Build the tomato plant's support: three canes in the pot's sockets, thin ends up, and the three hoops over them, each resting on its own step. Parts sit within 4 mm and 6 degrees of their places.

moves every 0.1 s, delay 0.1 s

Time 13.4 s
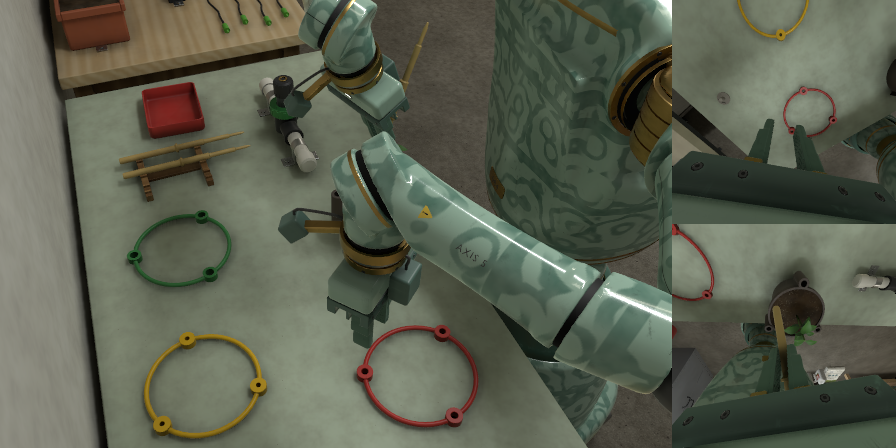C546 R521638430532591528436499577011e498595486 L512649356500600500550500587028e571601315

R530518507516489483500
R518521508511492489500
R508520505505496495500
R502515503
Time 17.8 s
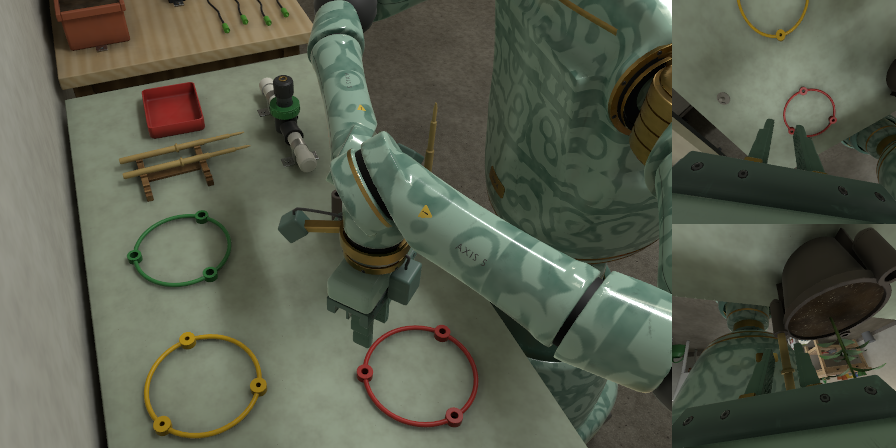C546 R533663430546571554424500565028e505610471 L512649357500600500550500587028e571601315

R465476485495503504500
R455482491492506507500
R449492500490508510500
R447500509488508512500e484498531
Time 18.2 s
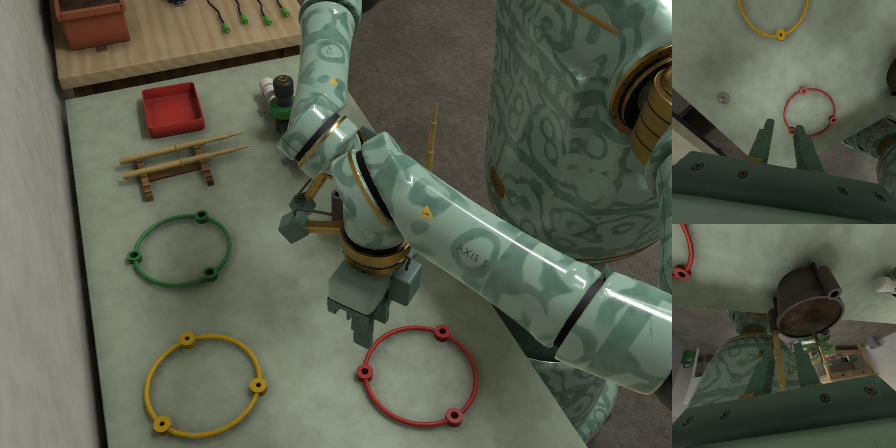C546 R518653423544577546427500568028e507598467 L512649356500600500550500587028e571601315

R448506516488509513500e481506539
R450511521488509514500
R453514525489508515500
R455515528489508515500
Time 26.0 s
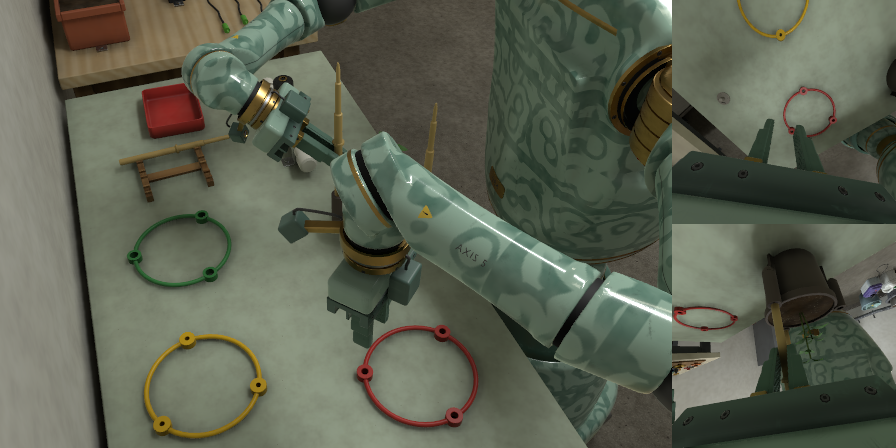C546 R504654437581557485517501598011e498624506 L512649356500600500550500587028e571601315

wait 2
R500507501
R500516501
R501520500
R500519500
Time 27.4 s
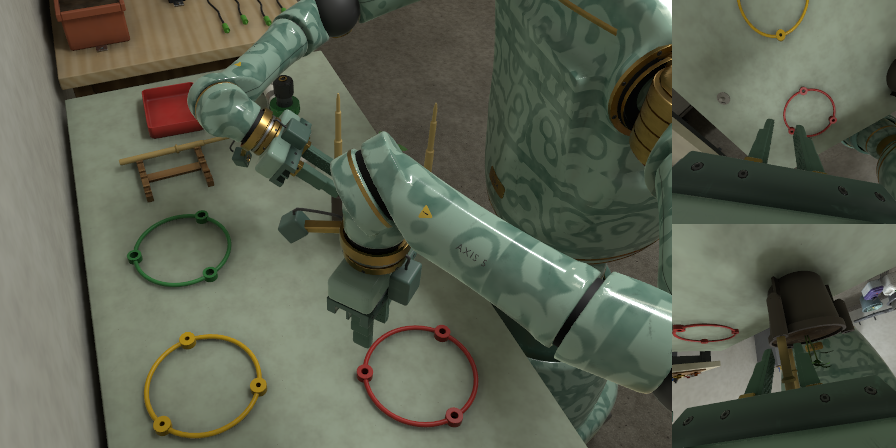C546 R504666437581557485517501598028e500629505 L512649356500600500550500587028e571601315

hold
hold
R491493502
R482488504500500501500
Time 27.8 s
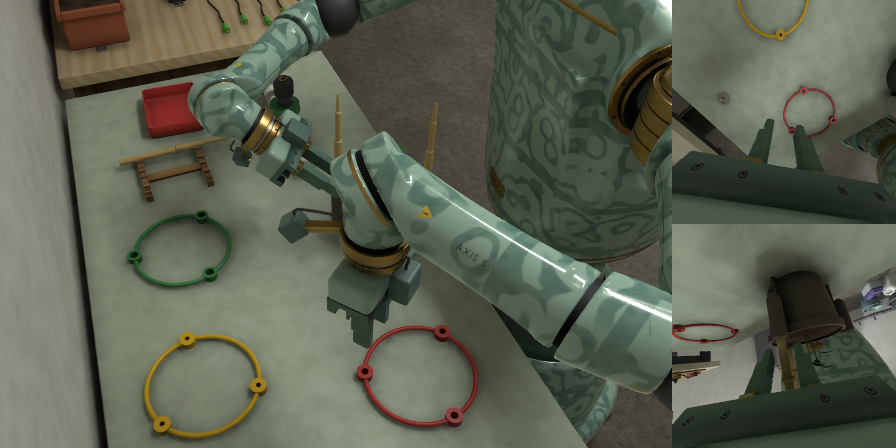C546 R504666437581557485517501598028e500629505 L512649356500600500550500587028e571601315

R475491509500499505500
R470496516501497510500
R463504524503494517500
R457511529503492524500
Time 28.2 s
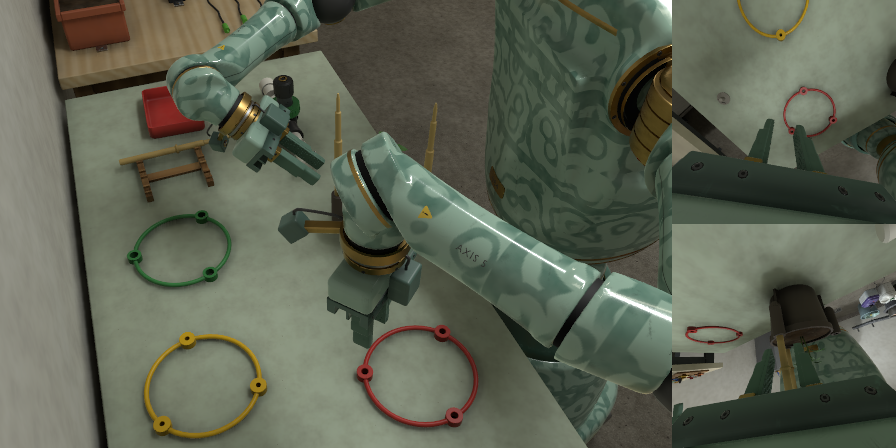C546 R493663441577563487515501599028e497620503 L512649356500600500550500587028e571601315

R455514532502491526500
R454514533502491527500
R454514532501491528500e499496523
R454514531500490528500
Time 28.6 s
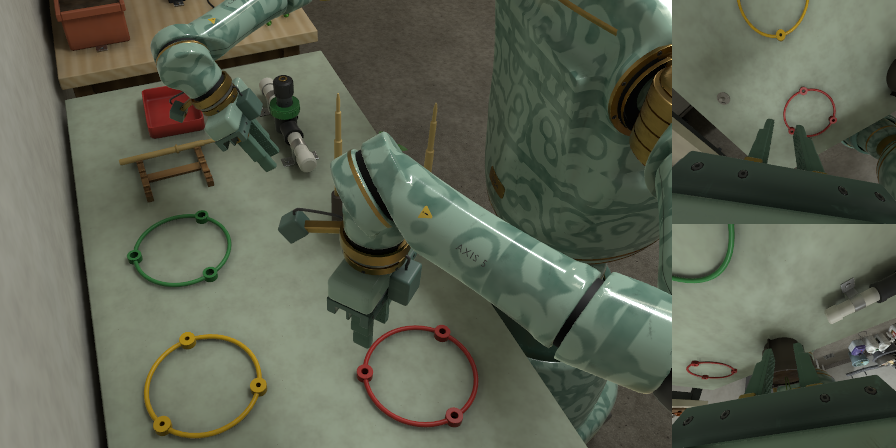C546 R473669454549587498502501600028e496613508 L512649356500600500550500587028e571601315

R453514531499490527500
R453513531498490527500
R453513529497490527500
R454512528495490527500
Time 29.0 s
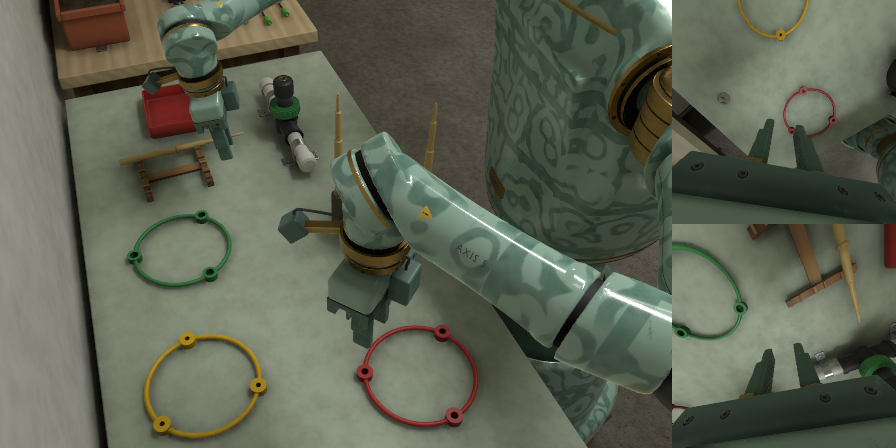C546 R452675468510600501487501599028e497613520 L512649356500600500550500587028e571601315

R454511528494490527500
R454511527493491527500
R457511525492491526500
R461511523492492523500
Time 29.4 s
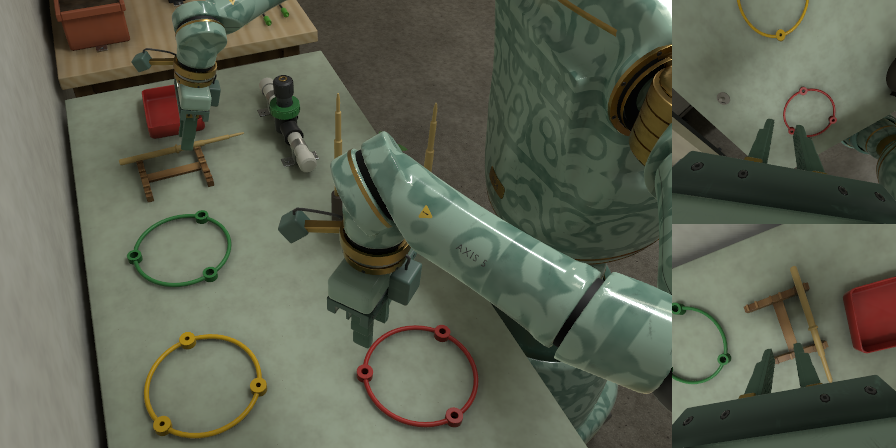C546 R431680480470595491472500596028e501619533 L512649357500600500550500587028e571601315

R471510517494494517500
R483509511496496511500
R493508504498498506500
R498506501
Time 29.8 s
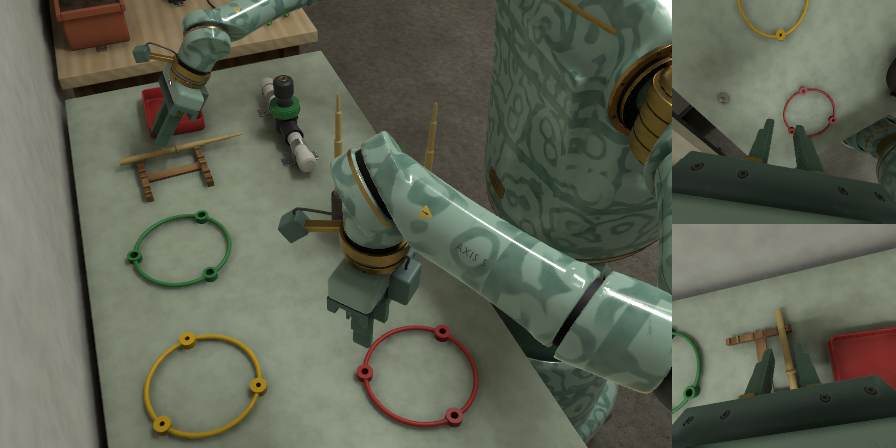C546 R418684488448583479463500593028e506627539 L512649357500600500550500587028e571601315

R500504500
hold
hold
hold
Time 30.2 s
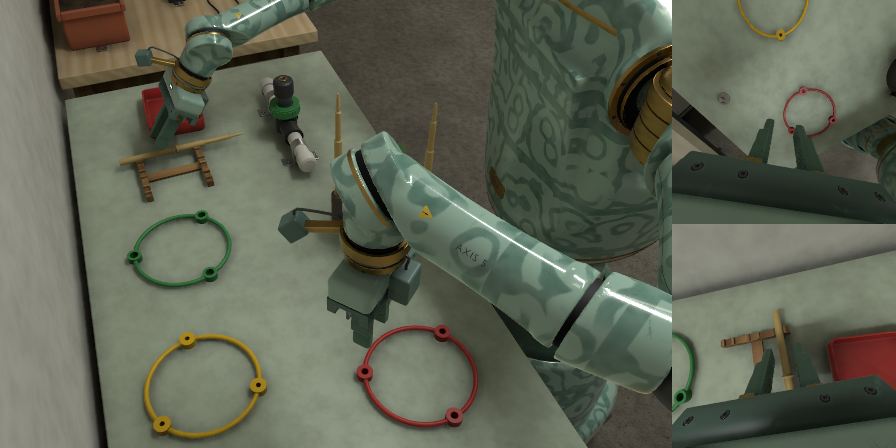C546 R417686488447582479462500593028e506628539 L512649357500600500550500587028e571601315

hold
R501507498
R501515496499500500500
R501515496
R501512499
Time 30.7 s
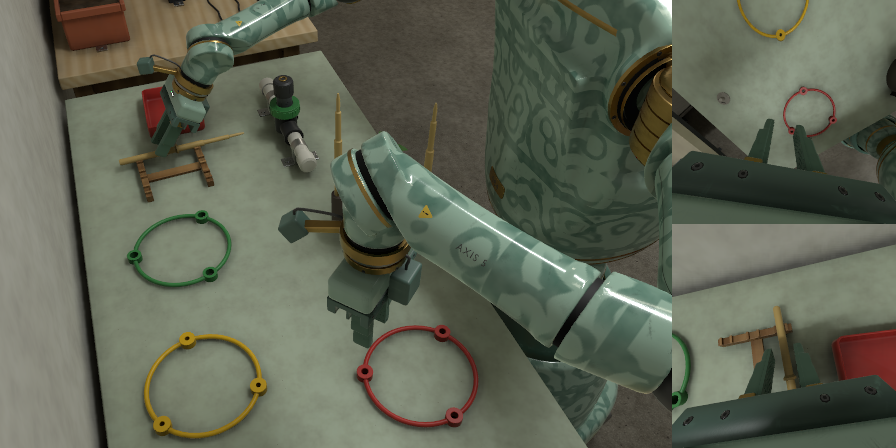C546 R417691487447582478462500593028e506630538 L512649357500600500550500587028e571601315

R501508500
R501505500
hold
hold
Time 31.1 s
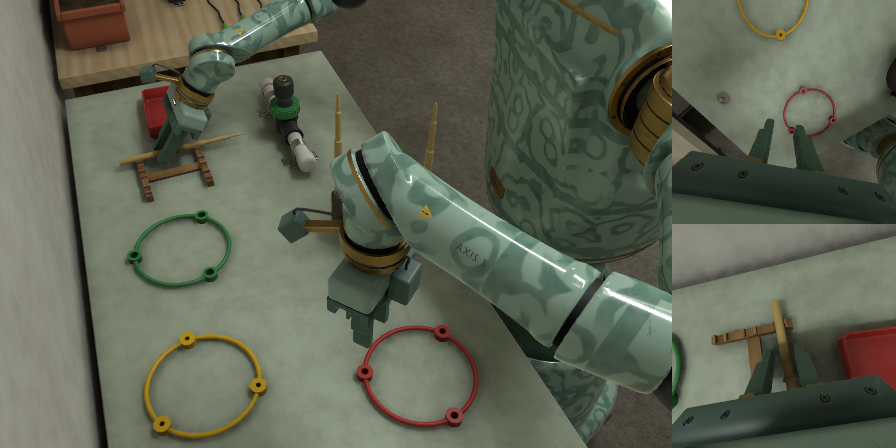C546 R417694487447582478462500593028e506632536 L512649357500600500550500587028e571601315

R500499500500500500472
hold
hold
hold
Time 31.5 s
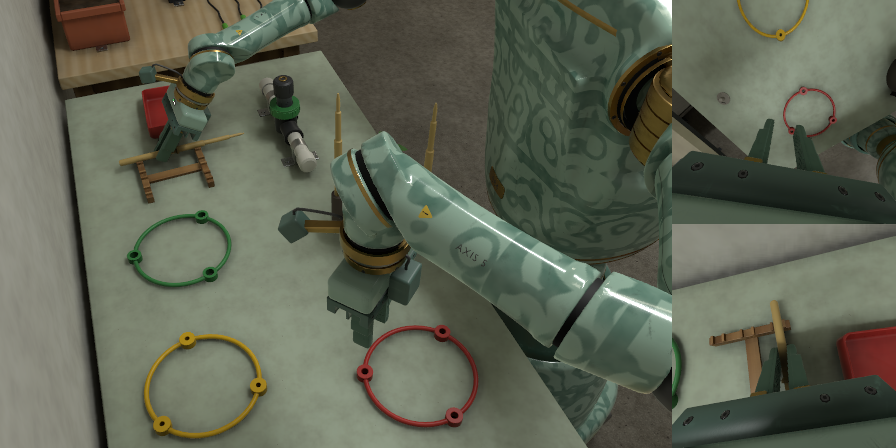C546 R417694487447582478462501593011e506632536 L512649357500600500550500587028e571601315

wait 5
R501499500
hold
hold
R501488500
R504478500501501498500
R518475497503505493500
R533476494504509487500
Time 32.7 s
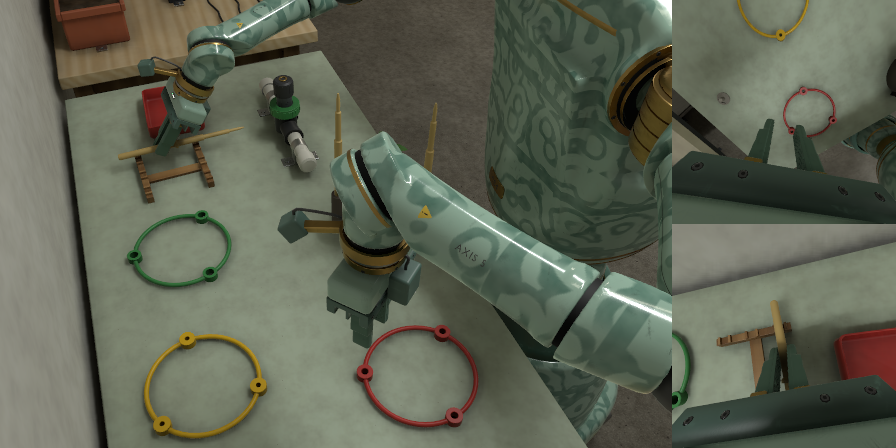C546 R418689487448583479463500593011e506630538 L512649357500600500550500587028e571601315

R543476492505512483500
R548476492505513480500
R551476490504514479500
R552476489504514478500
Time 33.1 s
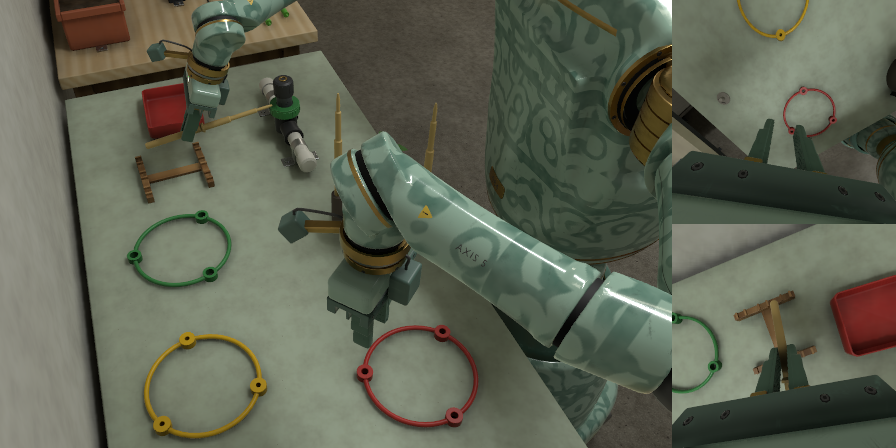C546 R436679484466594492479501598011e504620541 L512649356500600500550500587028e571601315

R552475489503514478500
R553475488501514478500
R555478487500512476500
R556481487499511475500
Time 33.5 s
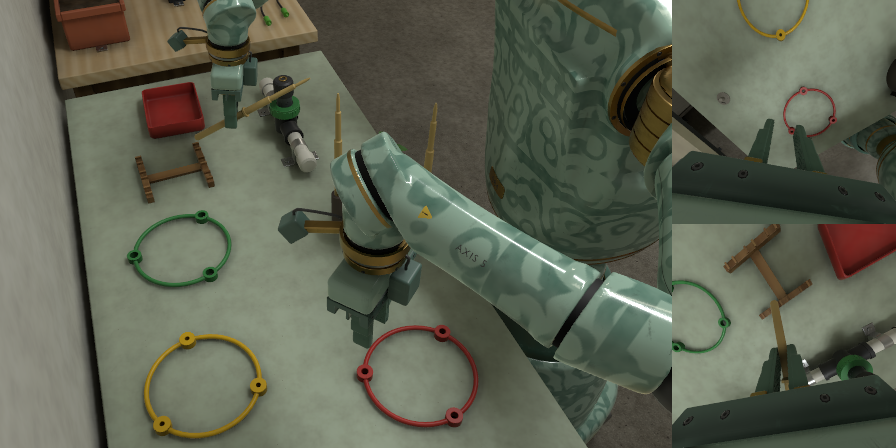C546 R458668479496600500500500600011e502612539 L512649356500600500550500587028e571601315

R557482486498511475500
R557482486496510475500
R556482486495510475500
R556481485495510475500
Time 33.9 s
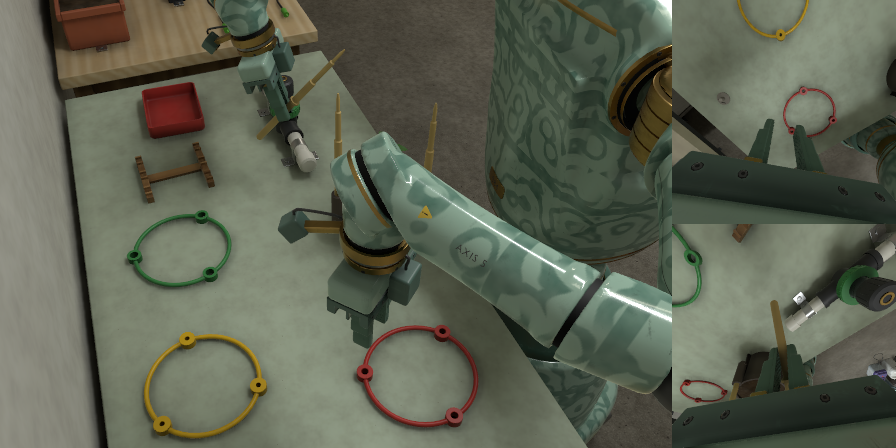C546 R483660473532595495516500599011e502612539 L512649356500600500550500587028e571601315

R556480485494510476500
R556480485493511476500e512532509
R554481485492511477500
R550483486492510479500
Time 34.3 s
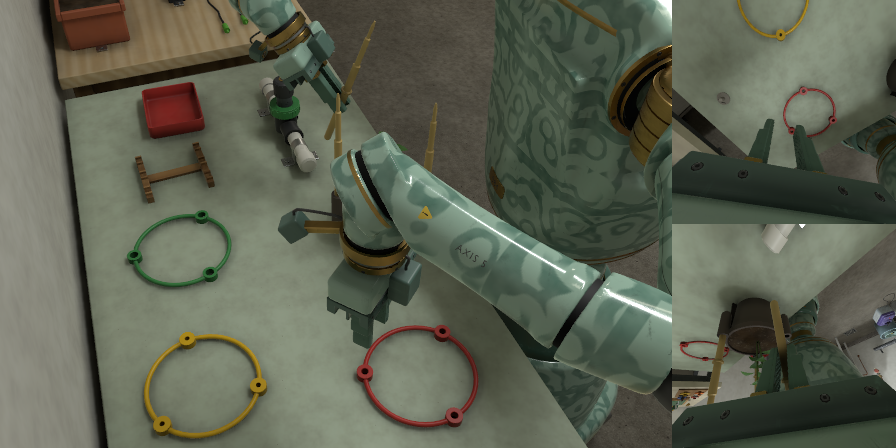C546 R510651466563574478533500594011e507626543 L512649356500600500550500587028e571601315

R538489489493507483500
R524495493495504489500
R512501496497503494500
R504504498
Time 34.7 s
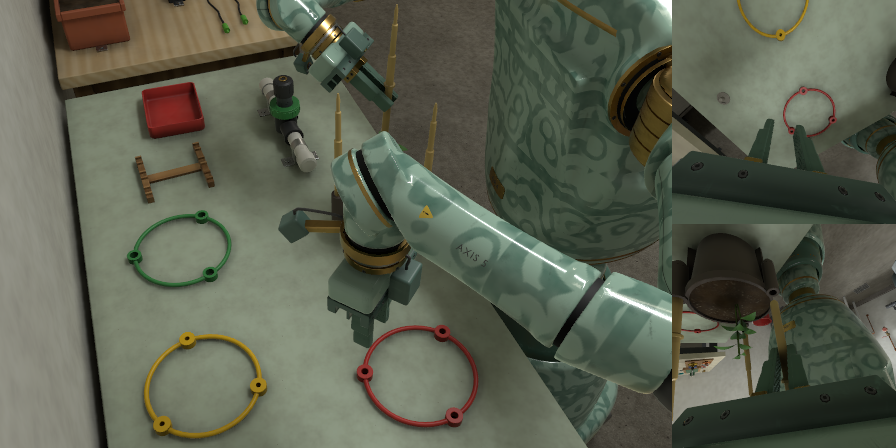C546 R524647463574558466541500591011e511633545 L512649357500600500550500587028e571601315

R501503500
hold
hold
hold
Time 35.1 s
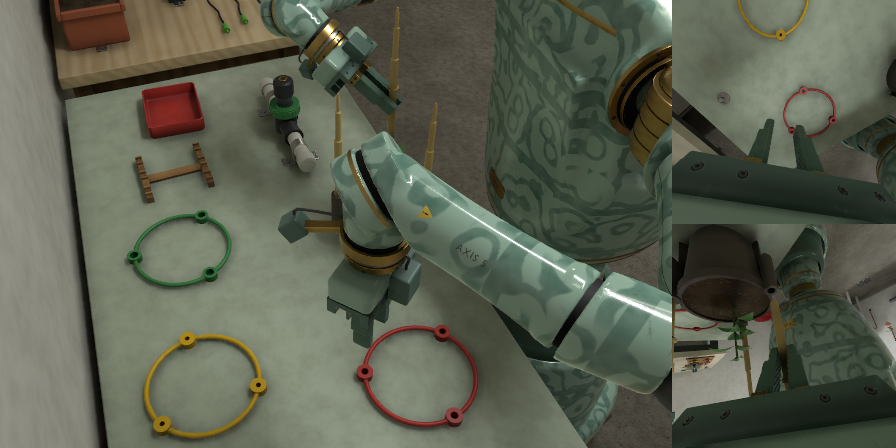C546 R525648462575556465543500590011e513635546 L512649357500600500550500587028e571601315

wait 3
R501504500
R501509500499499500500
R501510500
R501509500
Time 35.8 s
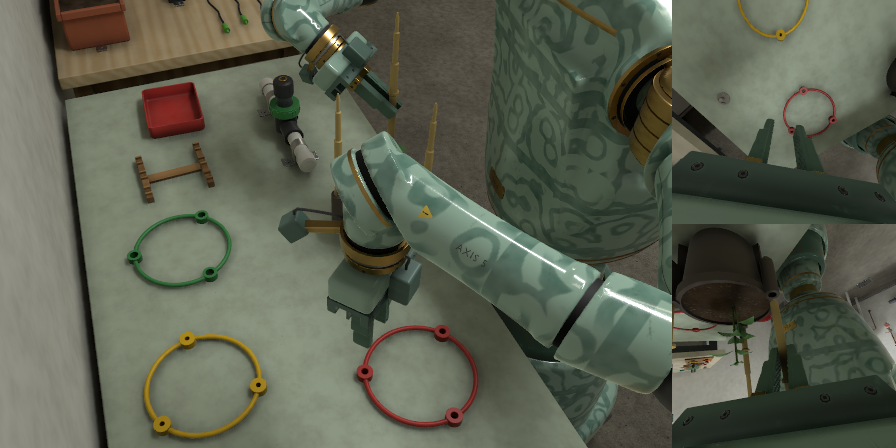C546 R525651462575556465542501591011e513636546 L512649357500600500550500587028e571601315

R500509500
R500508500
hold
hold
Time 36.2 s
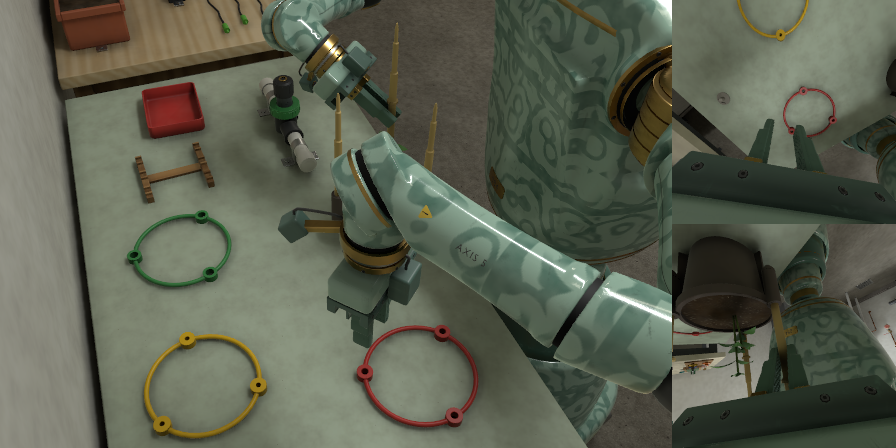C546 R525655462575556465542501591011e514637546 L512649357500600500550500587028e571601315

hold
R501508500
R501516500
R501519500
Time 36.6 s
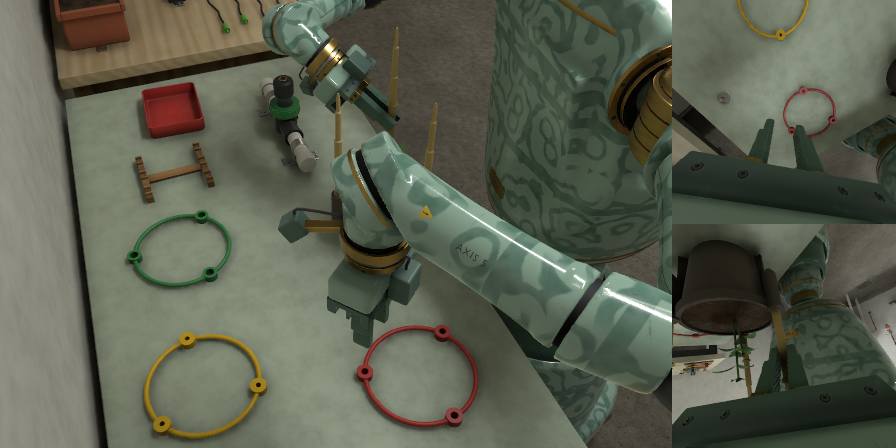C546 R525657462575556465542501591011e514637546 L512649357500600500550500587028e571601315

R501519500
R501516500
R501512500
R501507500
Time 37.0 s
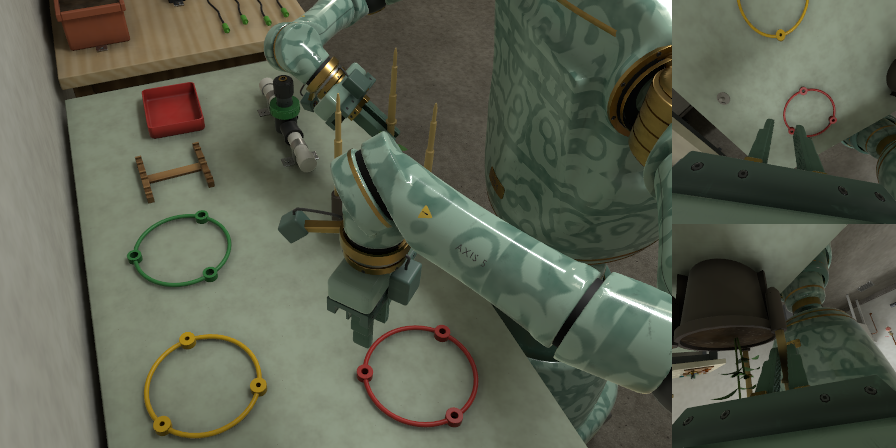C546 R525665462575556465542501591011e516640546 L512649357500600500550500587028e571601315

R501504500500500500517
hold
hold
hold
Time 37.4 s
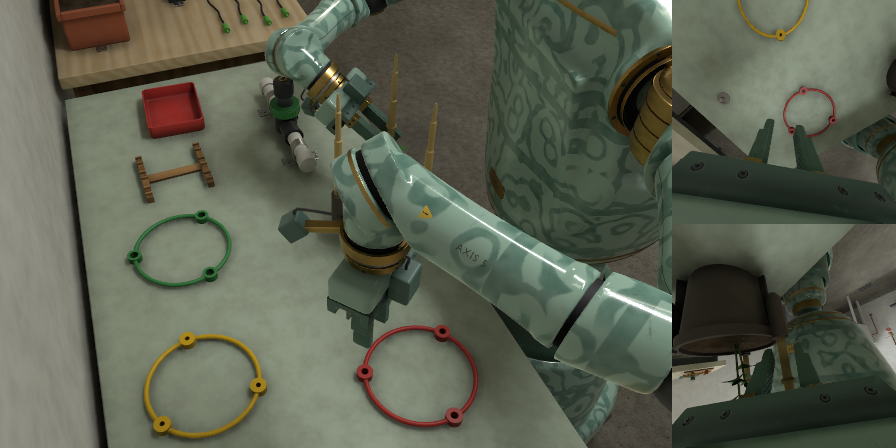C546 R525667462575556465542501591028e516641546 L512649356500600500550500587028e571601315

hold
hold
hold
R492493504500500500496
